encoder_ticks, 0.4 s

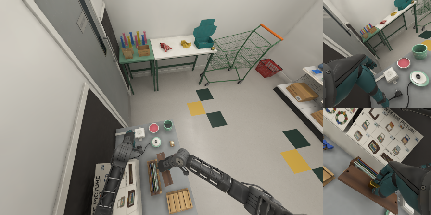R joints -5 28 -46 105 48 -59 -61, 240 -34 211, -1 0 -100, -12 99 0, 10, tips 15 35 124, 21 60 125, 4 60 125, -12 54 122. L joints -10 11 -21 113 -9 -66 26, 437 144 302, 0 0 -100, -100 0 0, 96, tips 15 12 123, 21 -106 124, 4 -106 125, -13 -107 122. Torso joints 768. Base. Camera 226 -13 1066, 50 -9 -86, -19 -98 0
1987,2372,1525,3239,2591,1382,1359,10,15,35,124,21,60,125,4,60,125,-12,54,122,1929,2174,1805,3335,1942,1302,2348,96,15,12,123,21,-106,124,4,-106,125,-13,-107,122,768,0,0,2048

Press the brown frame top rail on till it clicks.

1957,2263,1470,3214,2427,1406,1486,0,16,46,120,20,54,123,4,56,124,-12,54,122,1929,2174,1804,3335,1941,1303,2349,96,15,12,123,21,-106,124,4,-106,125,-13,-107,122,768,0,0,2048
